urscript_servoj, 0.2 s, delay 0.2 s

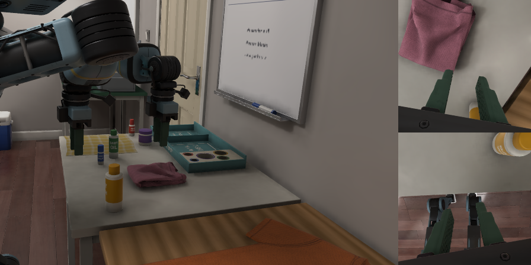R joints 142 31 -109 137 100 -68 92, 314 -97 931, -1 5 -100, 16 -99 -5, 32. L joints 124 -7 -95 58 -83 90 -106, 547 -80 936, -1 3 -100, 16 -99 -3, 33. Torso joints 391. Base. Camera 248 -1067 1248, 38 89 -26, 93 -37 7
servoj([2.4765, 0.5380, -1.9084, 2.3976, 1.7409, -1.1872, 1.6057]) # right
rq_move(180) # right
servoj([2.1561, -0.1257, -1.6594, 1.0159, -1.4428, 1.5624, -1.8431]) # left
rq_move(178) # left
set_torso([0.391])
set_base([0.000, 0.000, 0.0000])

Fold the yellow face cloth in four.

servoj([2.4798, 0.5333, -1.9090, 2.4031, 1.7454, -1.1879, 1.6746]) # right
servoj([2.1569, -0.1383, -1.6626, 1.0061, -1.4495, 1.5671, -1.9025]) # left
